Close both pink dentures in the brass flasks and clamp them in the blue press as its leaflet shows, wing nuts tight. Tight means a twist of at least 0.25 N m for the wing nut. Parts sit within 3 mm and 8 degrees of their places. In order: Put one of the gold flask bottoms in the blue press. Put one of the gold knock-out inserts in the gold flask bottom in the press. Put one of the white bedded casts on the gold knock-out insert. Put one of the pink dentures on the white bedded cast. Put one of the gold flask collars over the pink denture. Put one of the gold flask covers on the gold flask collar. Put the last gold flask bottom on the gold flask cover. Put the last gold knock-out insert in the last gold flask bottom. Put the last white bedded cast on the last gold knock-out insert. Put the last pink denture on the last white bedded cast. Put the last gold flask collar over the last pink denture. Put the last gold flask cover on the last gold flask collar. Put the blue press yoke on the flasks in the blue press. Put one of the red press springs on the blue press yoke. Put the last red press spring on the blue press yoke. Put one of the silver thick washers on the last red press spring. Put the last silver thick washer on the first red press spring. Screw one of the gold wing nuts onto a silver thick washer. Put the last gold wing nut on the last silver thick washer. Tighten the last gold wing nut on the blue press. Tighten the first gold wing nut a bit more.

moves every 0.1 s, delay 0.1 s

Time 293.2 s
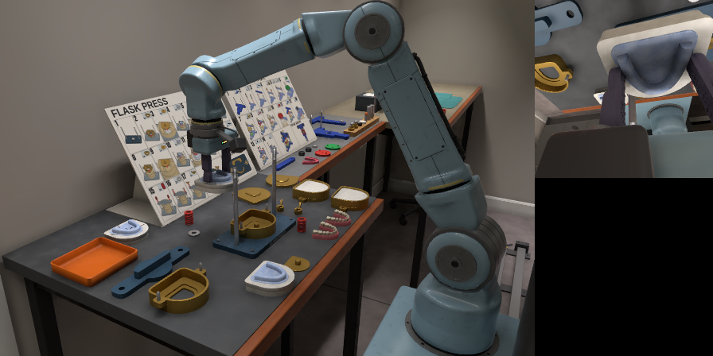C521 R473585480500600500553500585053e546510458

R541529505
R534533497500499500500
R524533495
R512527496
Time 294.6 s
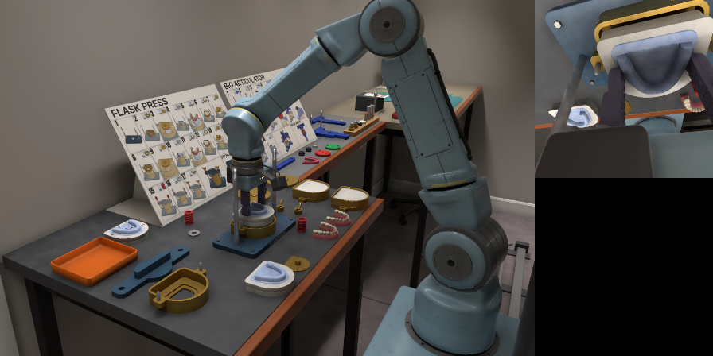C521 R491606481500600500552500586053e553508459

R500505500
R500505500
R500505500
R500504500
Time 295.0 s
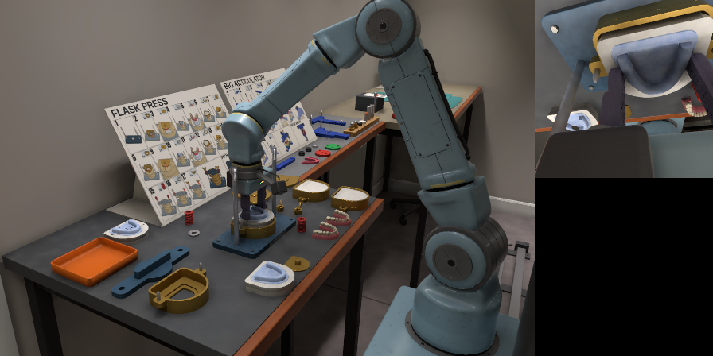C521 R491608481500600500552500586053e552508460

R500504500
R500505500
R500505500
R500503500
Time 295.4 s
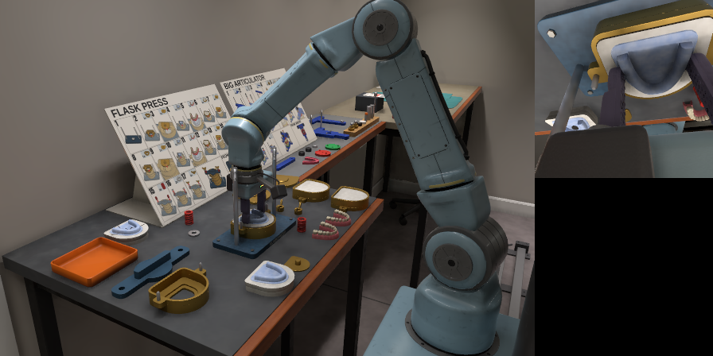C521 R491610481500600500552500586053e551509460

R500499500
hold
hold
hold
hold
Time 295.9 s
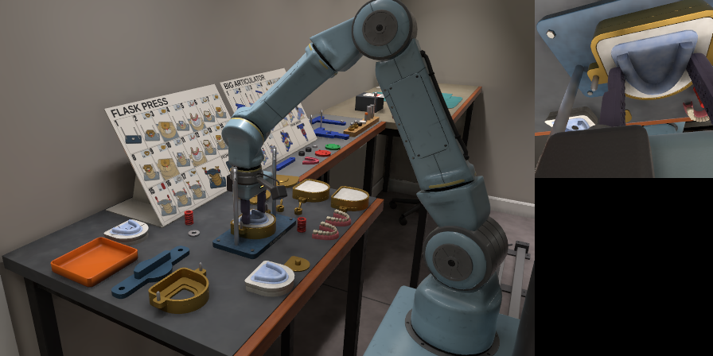C521 R491610481500600500552500586053e551509460

hold
R500500500500500500510
R500500500500500499509
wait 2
R500500499
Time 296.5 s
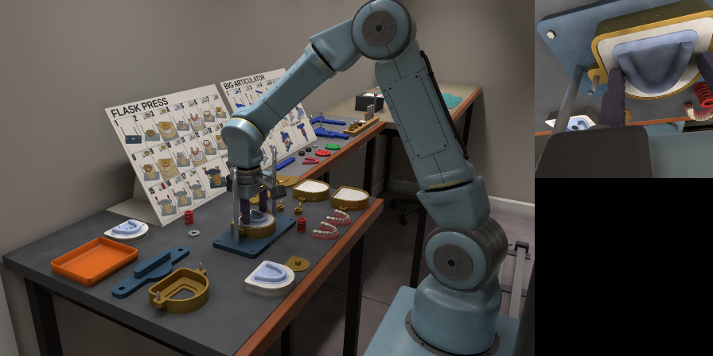C521 R490610481501600500552500586062e550509461

R500500498
R500496498
R500489499
R502479499500500500508
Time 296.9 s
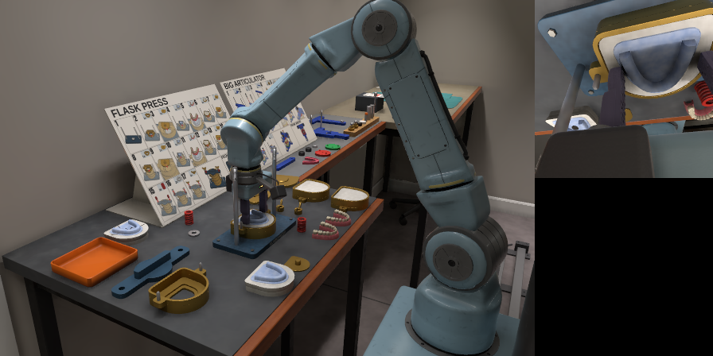C521 R490610480501600500552500586062e551509460

R506470497500500499500
R515469493499500498500
R525478490498501497500
R537490492497501496500
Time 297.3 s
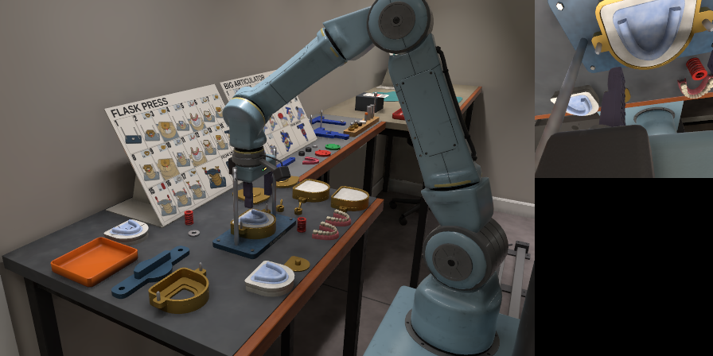C521 R494598479502600499552499586070e557505455

R547501498497501495500
R554510509497501494500
R554515521496501494500
R552518529496501495500
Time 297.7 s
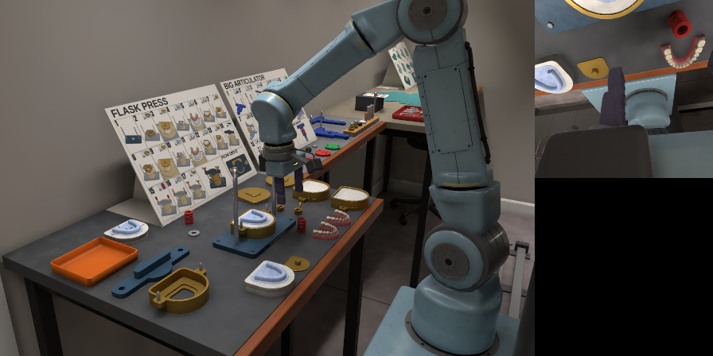C521 R513598478509599495553499585070e567501449

R549520533497501496500
R542522531499500497500
R532523526500500498500
R521522518
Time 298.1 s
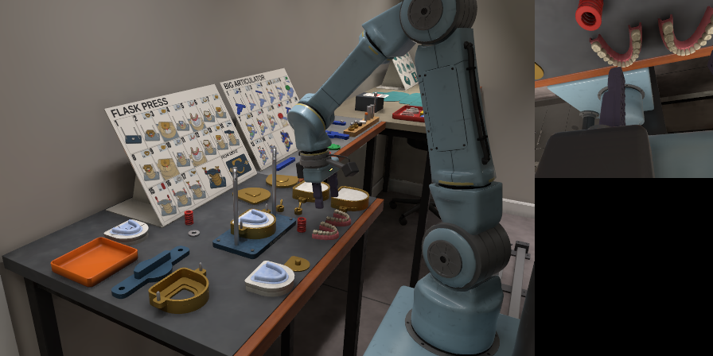C521 R533606491514599490554501584070e570502455

R510518510
R503512504
hold
R500501499
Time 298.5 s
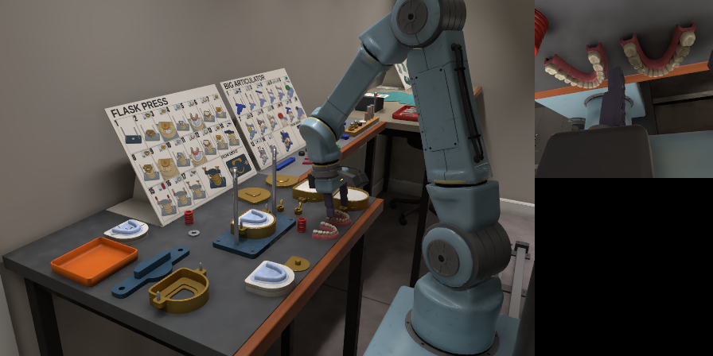C521 R539614496515598490554500584070e568504461

hold
R500500500
R500503500
R500509500
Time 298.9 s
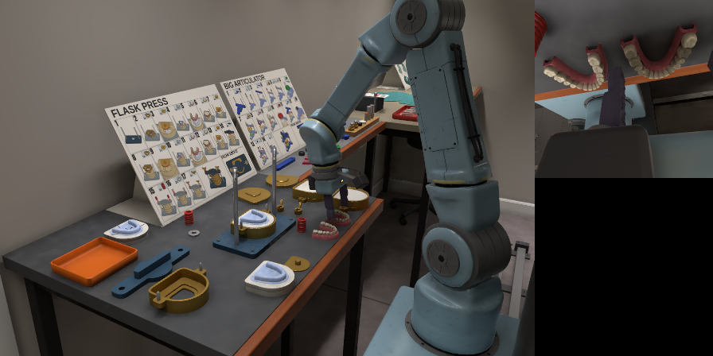C521 R539614496515598491554500584070e568504461

R500512500
R500512501
R501508501500500500460
R501503501500500500460
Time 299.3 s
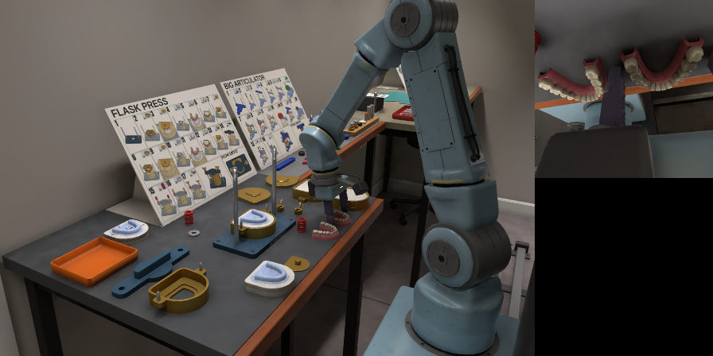C521 R540619496515598491554500584070e566505464

R500500500500500500460
R500500500500500500460
R500500500500500500490
R500500500500500500490
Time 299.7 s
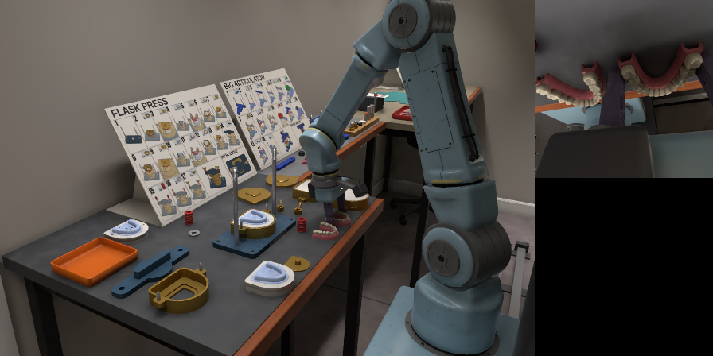C521 R540620496515598491554500584059e566505464

R500496500500500500490
R499489500
R494481495
R486474487
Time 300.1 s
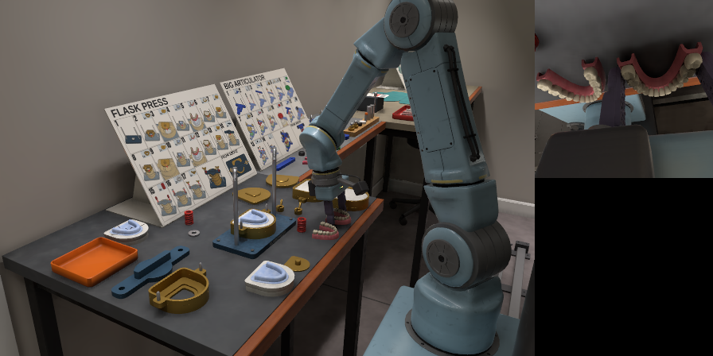C521 R540617496515598491554500584058e567505463

R477470477
R469470468500499500500
R462472464
R457474464
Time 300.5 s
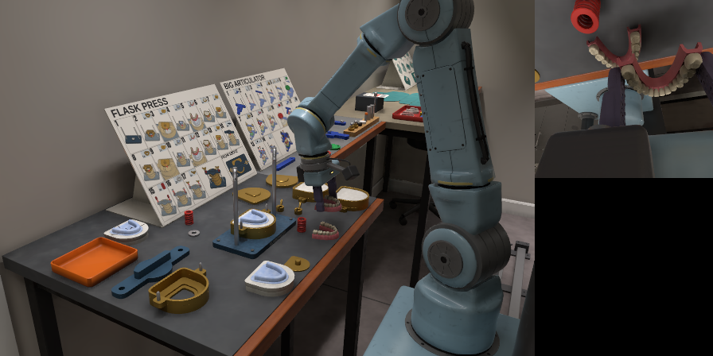C521 R530605487515598491554499584058e569501453

R452478472499499500500
R447483482
R446492496499499500500
R448502507e466516526
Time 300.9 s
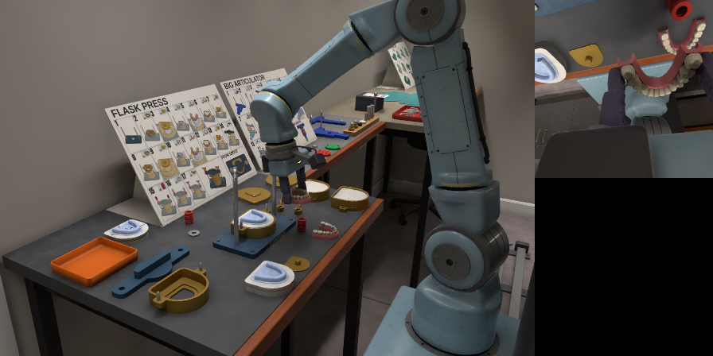C521 R510595475516598491553499585058e564502451

R457513513
R470524513500500501500
R484526509
R494522505
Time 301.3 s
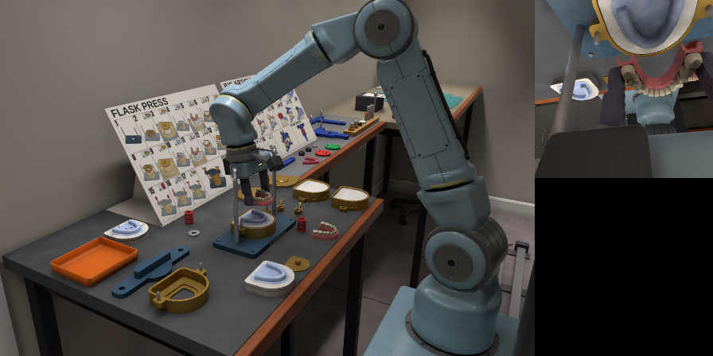C521 R492600479516598490552500585058e550510461

R499514501
R500506500
hold
hold
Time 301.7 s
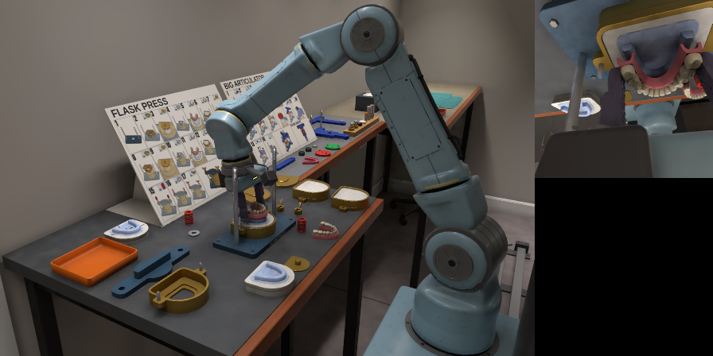C521 R490606480515598491552500585058e546512463

R500501501
R500504501
R501505501
R501506500500500499500
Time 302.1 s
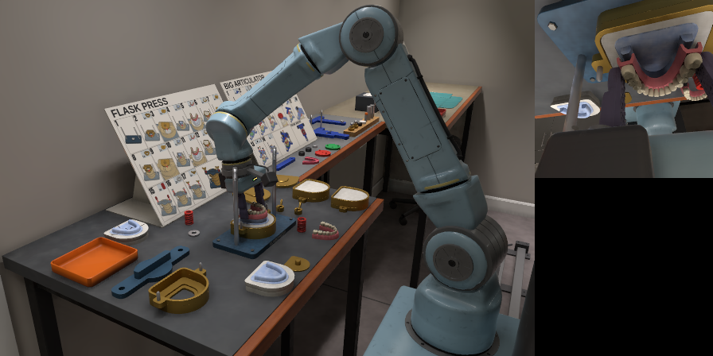C521 R490608481515598491552500585058e546512464

R500506500
R500506500
R500505500
R500500500
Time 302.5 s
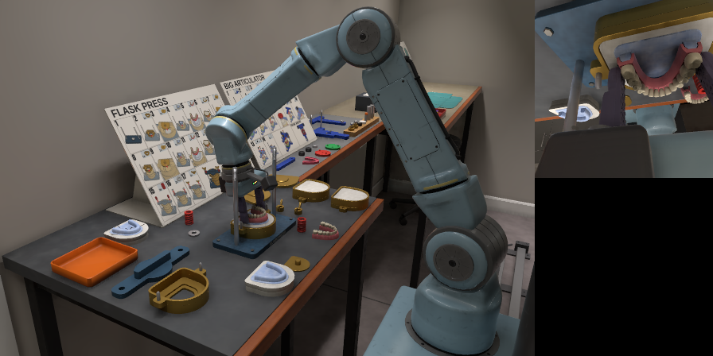C521 R490609481516598491552499585058e545513464

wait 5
R500500500500500500510
hold
hold
hold
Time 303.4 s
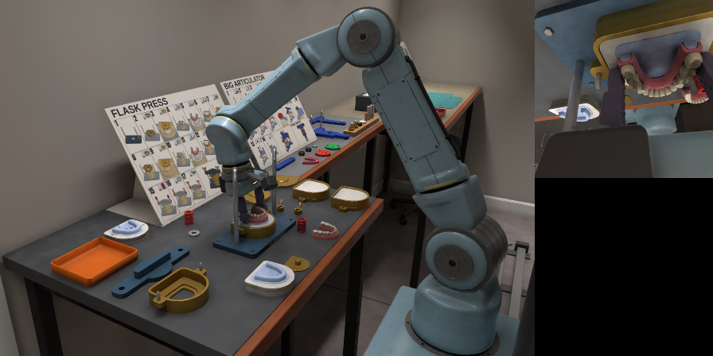C521 R490609481516598491552499585058e545513464

hold
hold
hold
R500500500
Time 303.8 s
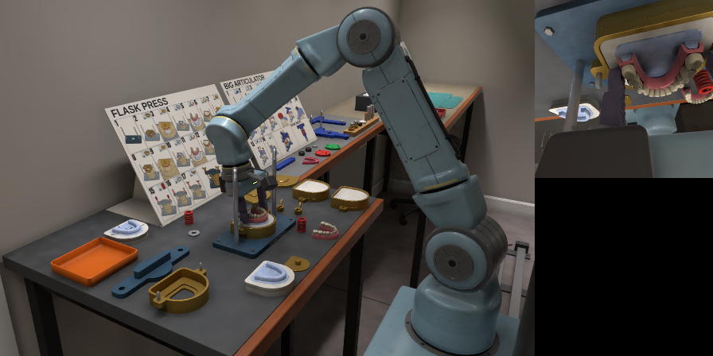C521 R490609480516598491552499585069e545513464

R499499499
R499494499
R499487499501500500488
R498481504
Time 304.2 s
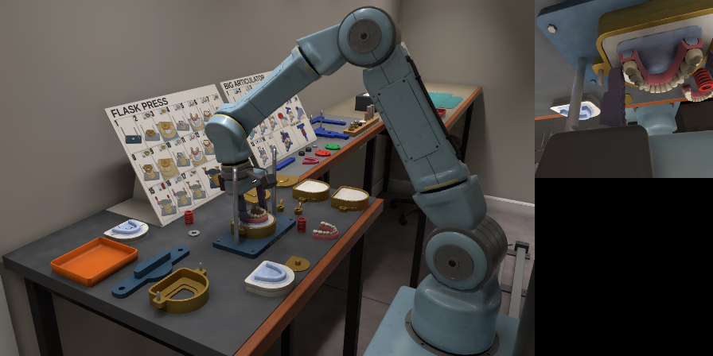C521 R490607480516598491552499585068e545513464

R494477512
R493473526
R494470540
R505473549500500501500
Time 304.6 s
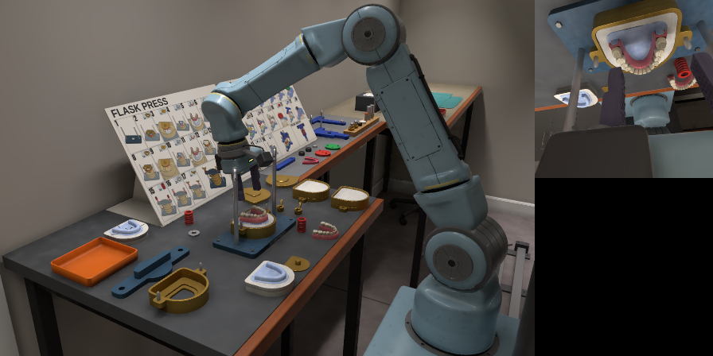C521 R487597488516598492552499585057e547512464

R519481553501500503500
R532489553502501505500
R540495551503501506500
R545503546504501507500
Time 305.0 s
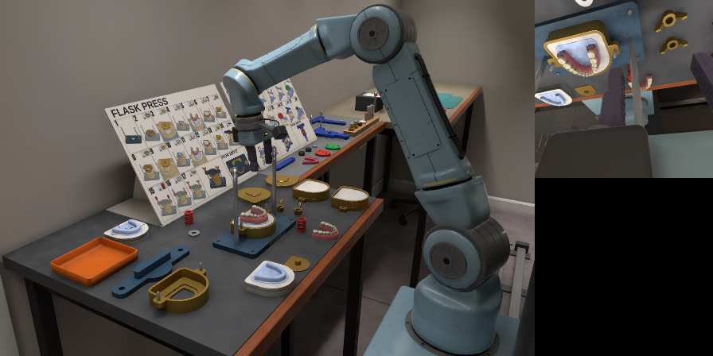C521 R497589510511599493553500585057e552512469

R548509545505502507500
R547518541504502505500
R546527538503501504500
R538535529
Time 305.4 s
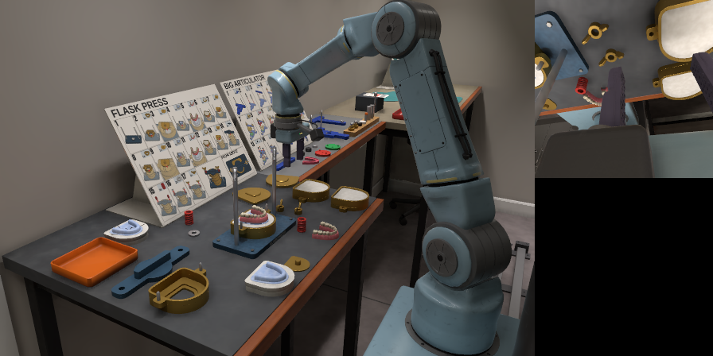C521 R517595529502600499554500584057e563509472

R528538520
R516533512
R507524505
R502513501
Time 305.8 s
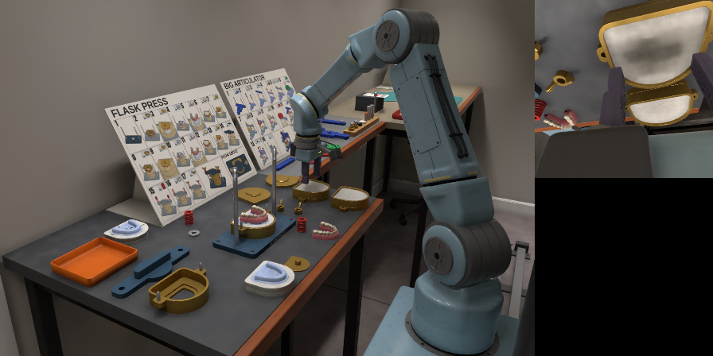C521 R528610537500600500554500584057e566513481

hold
hold
R499504499
R499507499
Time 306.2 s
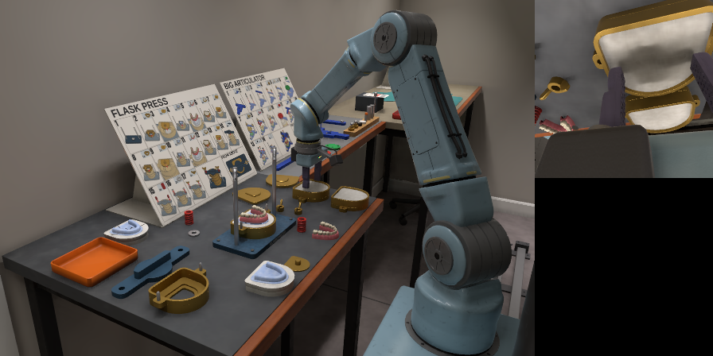C521 R528612537501600500554500584057e565514482

R500506500
R500503500500500500515
hold
R499501499
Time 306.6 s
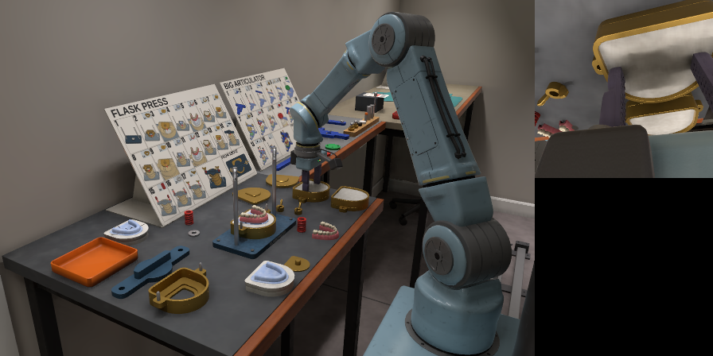C521 R528614537501600500554500584059e565515483

R499500499
R499500498
hold
R500497499
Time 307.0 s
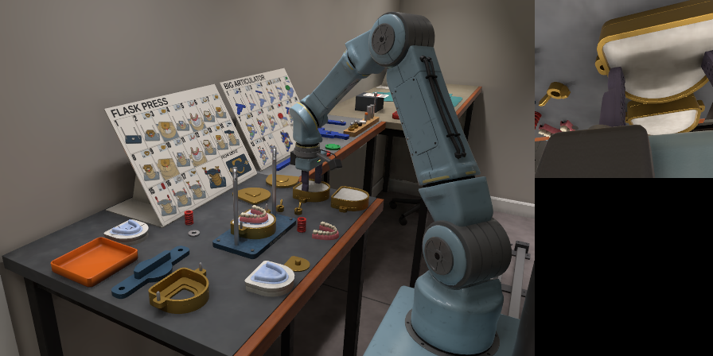C521 R528614536501600500554500584065e564515483

R500491499
R500482496
R501474484
R501469470
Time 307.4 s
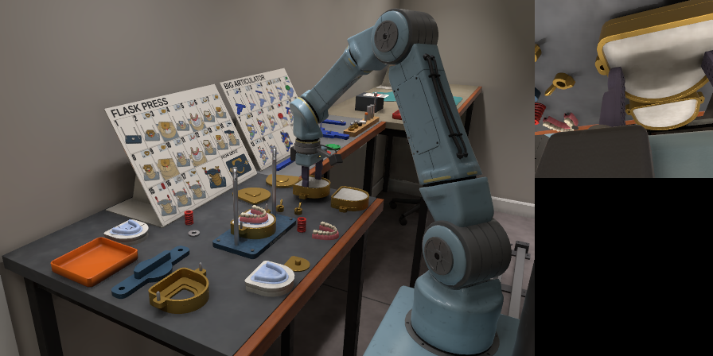C521 R528609534500600500554500584065e565513481

R500468454
R498471445
R494475439
R490480439500499500500
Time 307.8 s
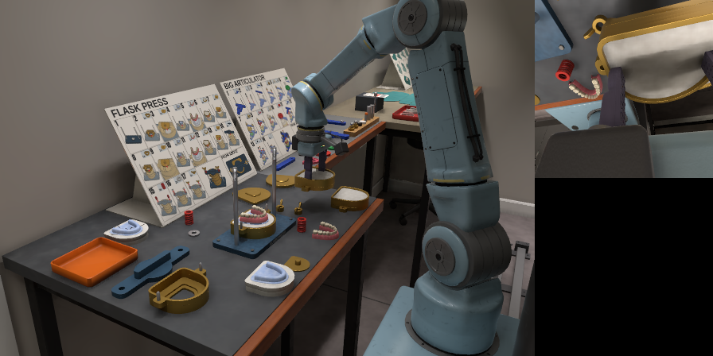C521 R527597514500600500555500584065e570504464

R483485438500498500500
R477489439
R467495444500499499500
R459499452500499499500
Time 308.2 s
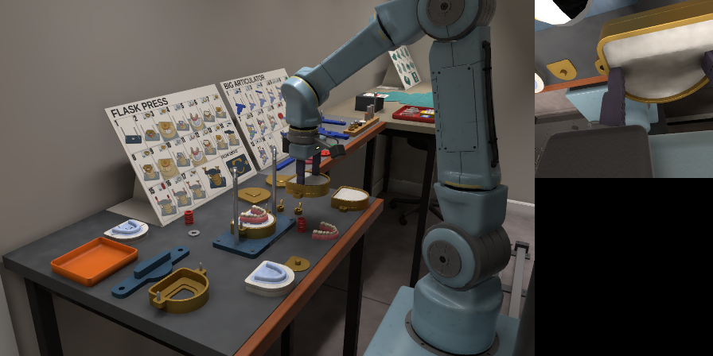C521 R519592488500600500553500585065e574500446

R452503469500498500500
R448507485e469510525
R452511500
R461513509
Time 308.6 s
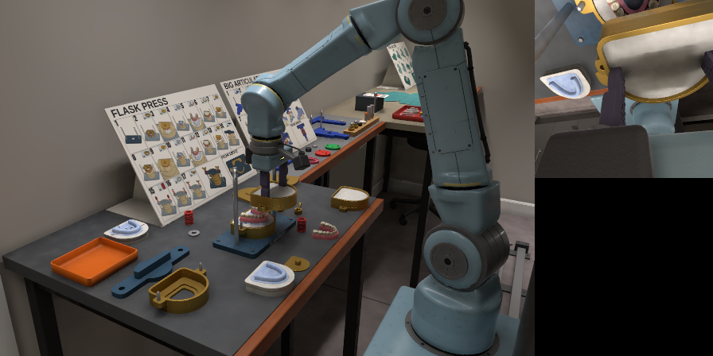C521 R498594477500600500552500586065e566502450

R477513508
R491512504
R498506502
hold
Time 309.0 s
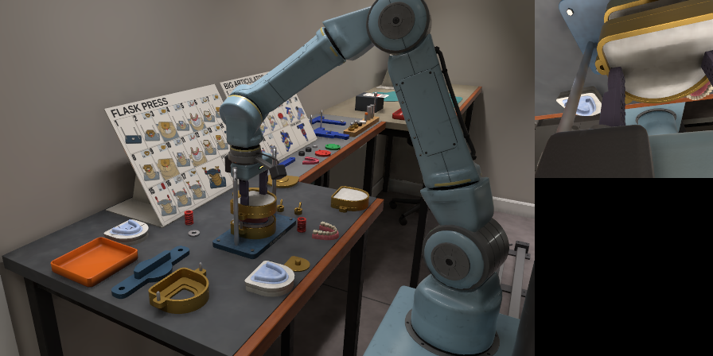C521 R490599479500600500552500586065e556506458

hold
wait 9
R500500500
R500502500
R500504499
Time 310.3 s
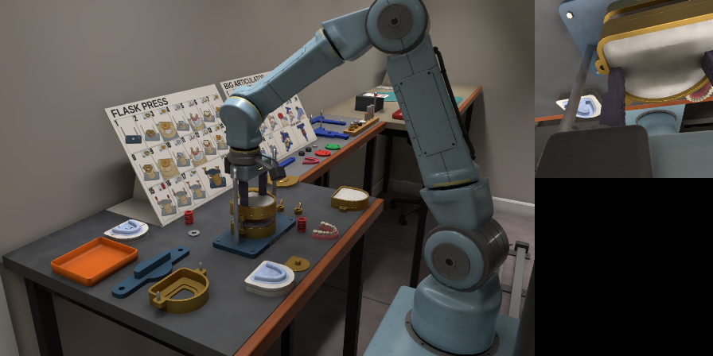C521 R490600480500600500552500586065e556506458

R501504499
R500504500
R500504500
R500504500
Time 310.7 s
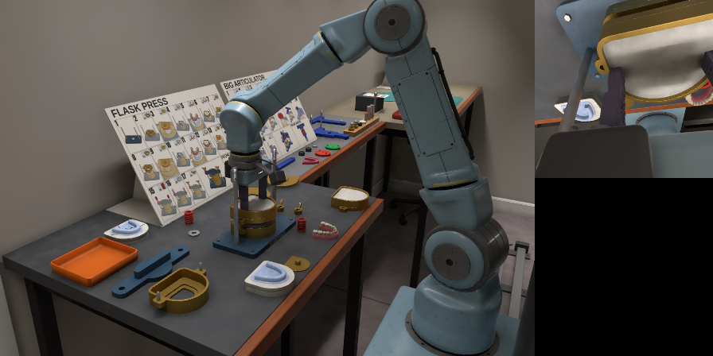C521 R490602480500600500552500586065e555507459

R500504500
R500504500
R500504500
R500504500
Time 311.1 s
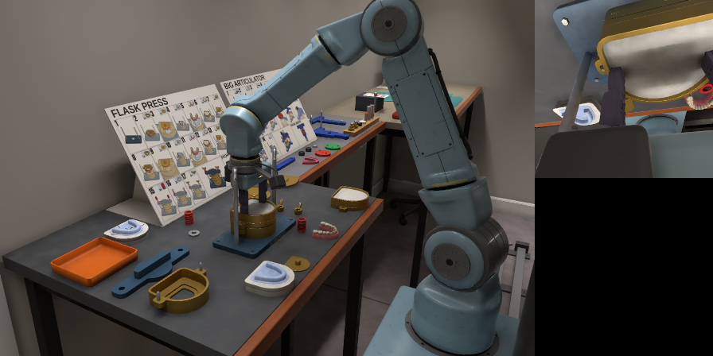C521 R490604480500600500552500586065e554508460

R500504500
R501505500
R500500500
hold
hold
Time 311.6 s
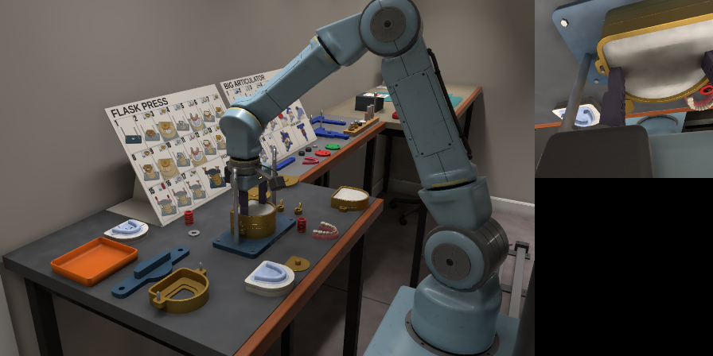C521 R490605480500600500552500586065e553508460

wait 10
R500500500500500500490
R501500500500500500490
R501500500500500500495
hold
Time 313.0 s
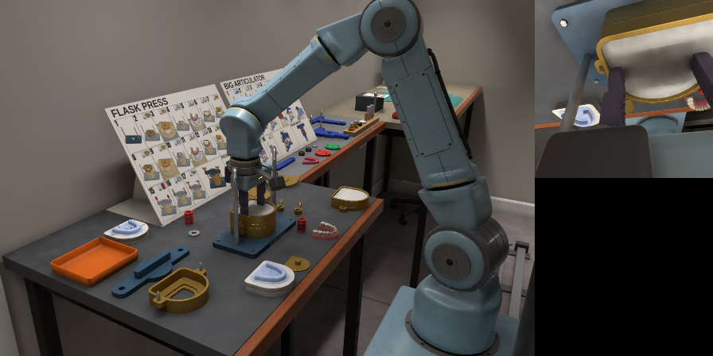C521 R490605480500600500552500586055e553508460

hold
R500500501
R501499502
R500496503
